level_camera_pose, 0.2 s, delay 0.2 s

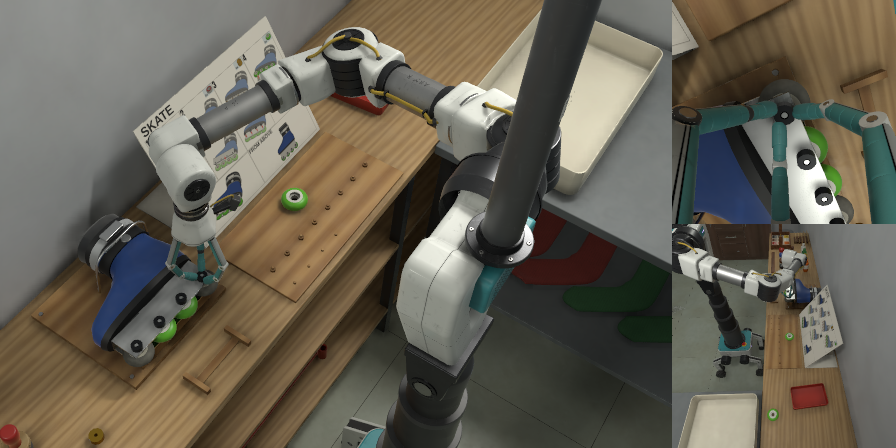R -203 1393 924, 0 100 -1, 5 -1 -100, 15, tips 0 -14 199, 10 10 199, -13 2 199. Base. Camera 1487, 3 80 60, 100 -4 0
R449848481500600499505499400015t500500500i500500500m500500500 B500500500

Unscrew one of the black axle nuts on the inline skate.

R450848481500600500522500402002t499515495i487474491m527503492
